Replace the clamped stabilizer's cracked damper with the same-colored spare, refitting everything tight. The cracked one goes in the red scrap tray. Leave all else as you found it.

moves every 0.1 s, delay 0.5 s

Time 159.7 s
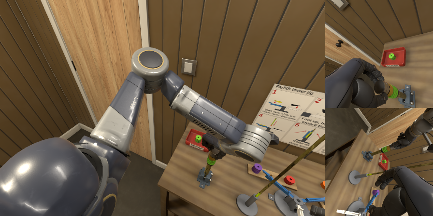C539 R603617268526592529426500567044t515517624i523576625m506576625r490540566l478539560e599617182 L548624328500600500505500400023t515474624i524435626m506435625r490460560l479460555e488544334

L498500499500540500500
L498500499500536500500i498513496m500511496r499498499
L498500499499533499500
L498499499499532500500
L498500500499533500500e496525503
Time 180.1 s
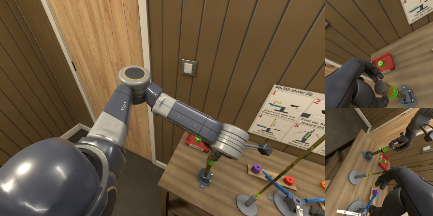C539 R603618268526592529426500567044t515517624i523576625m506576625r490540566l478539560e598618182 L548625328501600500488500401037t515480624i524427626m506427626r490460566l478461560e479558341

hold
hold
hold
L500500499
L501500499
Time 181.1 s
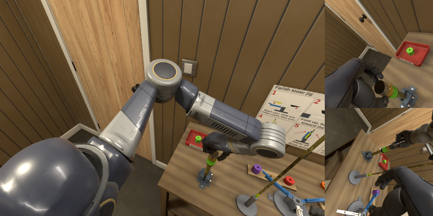C539 R603618268526592529426500567044t515517624i523576625m506576625r490540566l478539560e598618182 L548625328500600500559500419037t515480624i524427626m506427626r490460566l478461560e497550332

Lt500495500i500507500m500506500
Lt500496500i500507500m500506500
Lt500501500i499503499m500501499
Lt501491498i499506498m500504498r500500499l500500499
Lt502482495i498509496m500507496r500500497l501500497
Lt502476493i498512496m500510496
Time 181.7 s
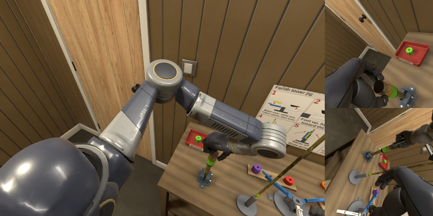C539 R603618268526592529426500567044t515517624i523576625m506576625r490540566l478539560e598618182 L548626328500600500559500419029t515476624i524432626m506432626r490460566l478461560e497550332

L499499499500508500500t502478493r500500497l501499497
L498498500500520500500t502478493i498513496m499511496r500500497l501499497e491491502
L498498500500533500500
L498498500500545499500r500500497l500500498e470485508
L499498500500552499500m500510496r500500497l500500498
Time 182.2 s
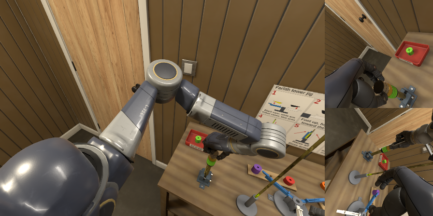C539 R603618268526592529426500567044t515517624i523576625m506576625r490540566l478539560e598618182 L548626328500600500559500419024t515474624i524435626m506435625r490460565l478461558e497550332

L498499500500553500500e455487509
L498499499500552500500e447501512
L499499499500550500500t501478493r500499498l500499498
L499498499499546499500e445519509
L498498499499541499500
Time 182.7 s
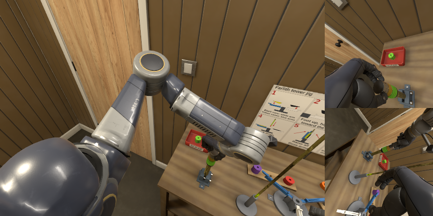C539 R603618268526592529426500567044t515517624i523576625m506576625r490540566l478539560e598618182 L548626328500600500505500400023t515473624i524435625m506436625r490460560l479460554e488546335

L498499499500538499500r499499499l500499499e463520502
L498499499500536500500e471519501
L498498500499533500500
L499498500499531500500t500479493r500498499
L499499500499531500500e494518502
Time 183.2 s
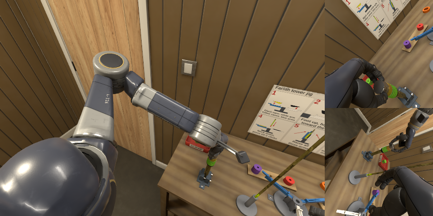C539 R603618268526592529426500567044t515517624i523576625m506576625r490540566l478539560e598618182 L548626327500600500422500437023t516473624i524435625m506435625r491459557l479459551e461547340

L499498500499532500500
L499498500499533500500e503532504
L499498500499534500500
L499498500499541500500e521528504
L498499500499549500500
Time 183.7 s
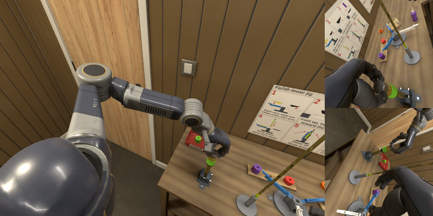C539 R603618268526592529426500567044t515517624i523576625m506576625r490540566l478539560e598618182 L548626328500600501400500498023t515473624i524435625m506435625r490458556l478458551e447555340

L499499500499553501500e548513503
L499499500499554501500
L499498500499554501500e558497496
L498498499499552501500
L498498499500534501500
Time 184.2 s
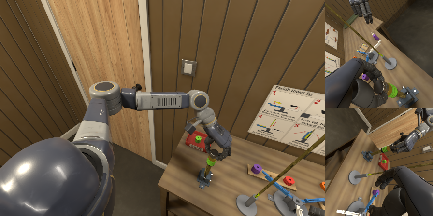C539 R603618268526592529426500567044t515517624i523576625m506576625r490540566l478539560e598618182 L548626328501600501423500563023t515473624i524435625m506435625r490457556l478458551e451570342

hold
L498498499499502501500
hold
hold
hold
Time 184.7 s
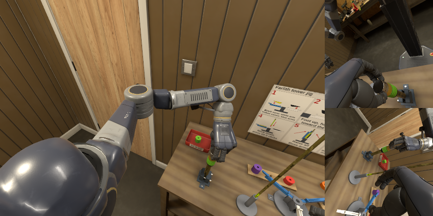C539 R603618268526592529426500567044t515517624i523576625m506576625r490540566l478539560e598618182 L548626328501600500509500600023t515473624i524435625m506435625r490457556l478458551e478573341

L499498499500500500500
Le503508499
Lt501480494i498513496m500510496e503514498
L499498499500498500500t500490498i499506499m500505499
L499498499500495500500t500501500i500499500m499500500
L499498499500487500500t500501500i500498500m500498500
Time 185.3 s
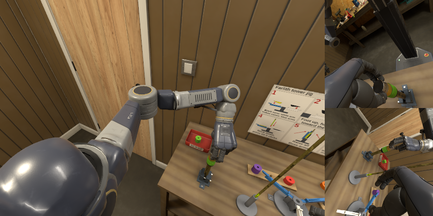C539 R603618268526592529426500567044t515517624i523576625m506576625r490540566l478539560e598618182 L548626328500600499513500599023t514473624i524435625m506435625r490457556l478458551e481573340

L499499499500476500500t500502500i500497500m500497500e477503504
L498500499500465500500t500503500i500496500m500497500
L497500500500454500500t501505500i500494500m500495500r500502502l500501502
L498499500500448500500i500496500r500501504l500501503
L498499499500447500500t501502500r500503505l501502506e453503498
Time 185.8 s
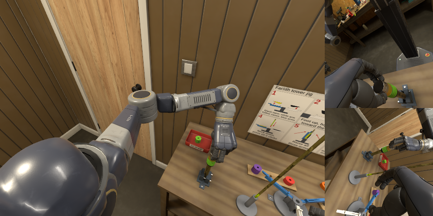C539 R603618268526592529425500567044t515517624i523576625m506576625r490540566l478539560e598618182 L548626328500600500511500599024t514473624i524434626m506434626r490457556l478458551e480577340

L499499498500450500500r500501506l501502505
L500499499500454499500l500500502e469488497
L500499499499458499500r500500504l500500502
L499499499499461500500r500500502l500500502
L499500499500462500500r500500502
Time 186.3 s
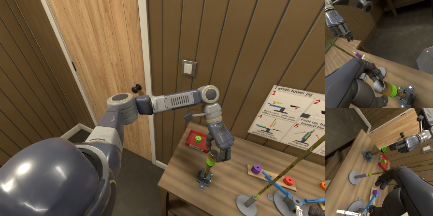C539 R603619268526592529426500567044t515517624i523576625m506576625r490540566l478539560e598619181 L548626328500600500441500581036t514479624i524427626m506428626r490458558l478459552e460582341

L499500499500462500500l500500502
L500499498500462500500r500500501
L500499499500461500500
L500499500500457500500
L500500500500451500500l501500500
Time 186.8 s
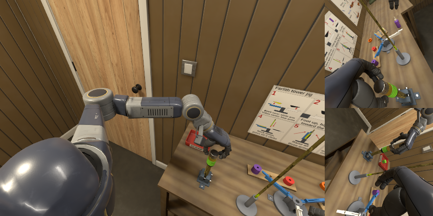C539 R603619268526592529426500567044t515517624i523576625m506576625r490540566l478539560e598619182 L548626328500600500400500509037t515479624i524427626m506427626r490460564l478461557e445575340

L500500500500448500500e555505501
L500499500500447500500e560502496
L499500499500446501500e561494491
Re500499500 L499500498500446502500e556477488
L499499499501458501500e541472488
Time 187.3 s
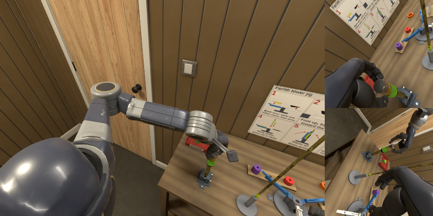C539 R603619268526592529426500567044t515517624i523576625m506576625r490540566l478539560e598619182 L548626328500600500416500446037t515479624i524427626m506427626r490460566l478461559e454571342

L499498499501480500500
hold
hold
hold
hold
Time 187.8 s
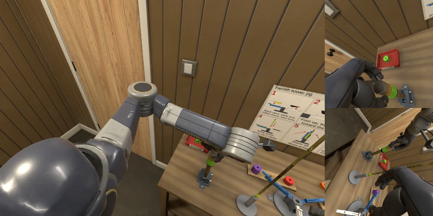C539 R603619268526592529426500567044t515517624i523576625m506576625r490540566l478539560e598618182 L548626328500600500509500400037t515479624i524427626m506427626r490460566l479461559e484568340

L499500499t500496501i500506500m500505500
hold
Lt500495500i500507500m500505500
Lt500494500i500507500m500506500
Lt500494500i500507500
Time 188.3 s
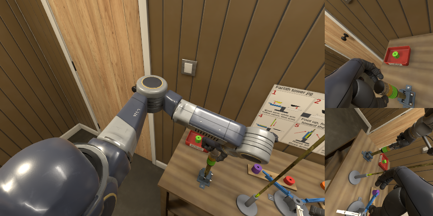C539 R603618268526592529426500567044t515517624i523576625m506576625r490540566l478539560e599618182 L548625328500600501526501404037t515479624i524427626m506427626r490460566l479461559e489564338

Lt500498499i499503499m500501499
Lt501487496i498507497m500505497r500500499l500500499
Lt502476492i498512495m500510495r500500497l500500497
L499499499500502500500t503469488i498516494m500514494
L499498500500512500500t503470489r500500497e493482501
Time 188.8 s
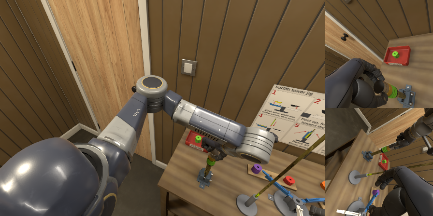C539 R603618268526592529426500567044t515517624i523576625m506576625r490540566l478539560e599618182 L548625328500600501526501403025t515475625i525435626m506434626r490460566l479461559e488564338

L498498500500525500500r500500497l501499498e482477504
L498498500500538500500i497515495l501499498
L499498500499548500500r500500497l501499498
L498498500499552499500r500500497l500500498
L498498500500552499500e442497504
L499498500500549499500r500499497l500500498
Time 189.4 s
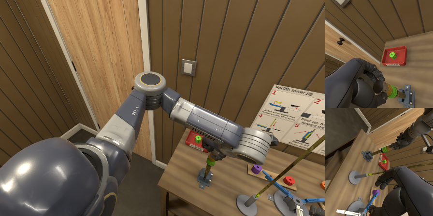C539 R603618268526592529426500567044t515517624i523576625m506576625r490540566l478539560e598618182 L548626327500600500518500402022t515473624i525436625m506435625r490460563l479461556e487561338

L499498499500545499500e457497497
L499498499500540499500
L499498500499535500500r499499499l500499499
L499498500499533500500
L499498500500532499500
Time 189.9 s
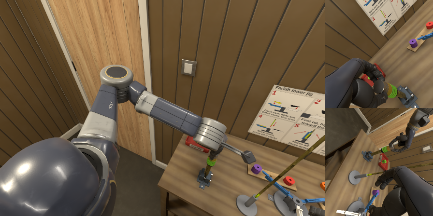C539 R603618268526592529426500567044t515517624i523576625m506576625r490540566l478539560e598618181 L548626327499600500429500429022t516473624i525436625m506435625r490460559l479460553e463557342

L499498500500533499500r500498499l500499499e494534502
L499497500499534500500e502552502
L499498500499535500500e510555500
L499498499499538500500
L499498499499539500500
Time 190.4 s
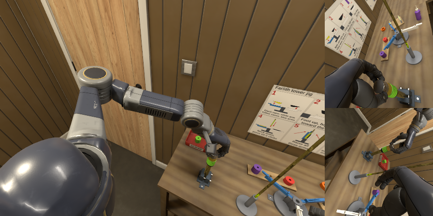C539 R603618268526592529426500567044t515517624i523576625m506576625r490540566l478539560e598618182 L548626328499600501400500493022t516472624i525435625m506435625r490458556l478459551e447558340

L499498498499537500500t499472489i497517494
L498498498499534501500e533499503
L498498498500531501500
L498497498500529500500t496473490
L498497498500526500500
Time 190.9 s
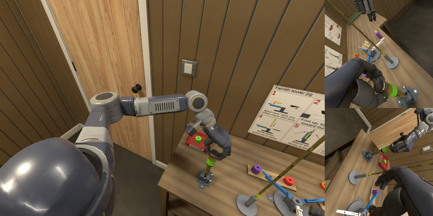C539 R603619268526592529426500567044t515517624i523576625m506576625r490540566l478539560e598618182 L548627328501600501414500550022t518472624i525435626m506435625r490457556l478458551e450580341

L497498498500524500500e526488500
L497498499500522500500t493473489m500511495
L498497499500518500500t491473489
L498497499500510500500
L499498500500504500500
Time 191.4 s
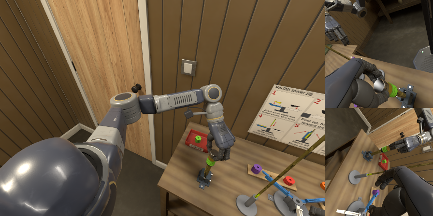C539 R603618268526592529426500567044t515517624i523576625m506576625r490540566l478539560e598618181 L548626328500600500459500591021t521472624i525434626m506436625r490457556l478458551e465581342

Lt489473489i497514495m501514494
hold
L500498499t492482494i498510497m501510496
Lt497494499i499503499m500503499
Lt500501500i500499500m500499500
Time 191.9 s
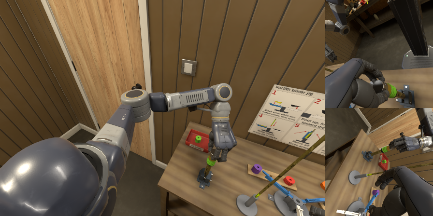C539 R603618268526592529426500567044t515517624i523576625m506576625r490540566l478539560e598618181 L548626327500600500491500600020t522471624i525436625m505435625r490457556l478458551e475577341

Lt500502500i500498500m500497500
Lt499503500i500497500m500496500
Lt499504500i500496500m500496500
Lt496513500i500486500m501488500r500501502l500501501
Lt494512500i499488500m501490500r500502506l501502505
Lt495508500i499492500r500502504l500502504
Lt496502500m501498500r500502507l501502506
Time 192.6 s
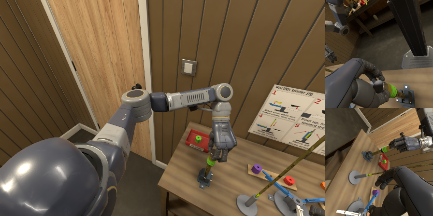C539 R603618268526592529426500567044t515517624i523576625m506576625r490540566l478539560e599618182 L548626328500600500492500600024t523473624i525434625m504433625r490457556l478458551e476577341

hold
Lr500501505l501501504
L499498499r500500502
L499492500
L498484500r500500501
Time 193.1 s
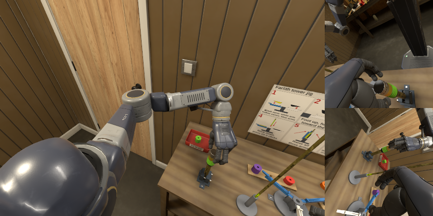C539 R603618268526592529426500567044t515517624i523576625m506576625r490540566l478539560e598618182 L548625328500600500492500600050t517486624i524421626m505421625r490459560l478460554e476577341

L496477500e498487501
L490474500500498499500e491485503
L478476502502491495500
L466480503503483490500
L456482504504479487500
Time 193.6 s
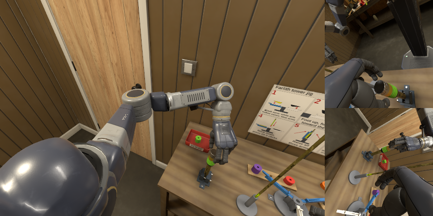C539 R603618268526592529426500567044t515517624i523576625m506576625r490540566l478539560e598618182 L548624328500600500492500600049t515486624i524421626m506421625r490460566l479461559e476577341

L452485504504479487500e421507486
L455487504504480488500e428508478
L462489503503482490500e441510475
L472492502502487493500e458510478
L483494501501492496500e475506485
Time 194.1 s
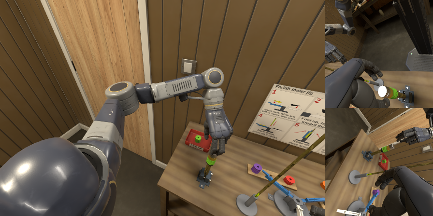C539 R603617268526592529426500567044t515517624i523576625m506576625r490540566l478539560e598618182 L540611329507600503479498598049t515486624i524421626m506421625r490460566l479461559e459572343

L492497500
L497500500500499500500
L500500499
hold
hold
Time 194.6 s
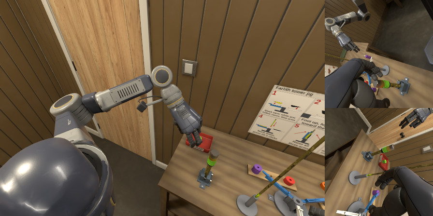C539 R603618268526592529426500567044t515517624i523576625m506576625r490540566l478539560e599618182 L521606331524596515448499585049t515486624i524421626m506421625r490460566l479461559e425577332

hold
hold
hold
hold
hold
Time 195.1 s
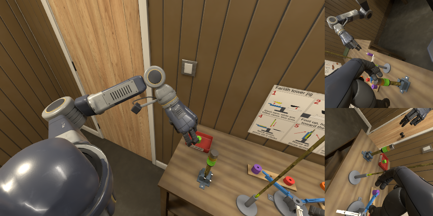C539 R603618268526592529426500567044t515517624i523576625m506576625r490540566l478539560e598618182 L517605332525595517443500582049t515486624i524421626m506421625r490460566l479461559e421578329

hold
hold
hold
hold
hold
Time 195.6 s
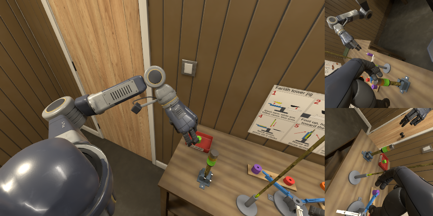C539 R603618268526592529426500567044t515517624i523576625m506576625r490540566l478539560e598618182 L517605332525595517443500582049t515486624i524421626m506421625r490460566l479461559e422578330

hold
hold
hold
hold
hold
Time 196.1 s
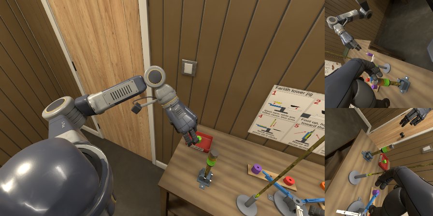C539 R603618268526592529426500567044t515517624i523576625m506576625r490540566l478539560e598618182 L517605332525595517443500582049t515486624i524421626m506421625r490460566l479461559e422578330

done
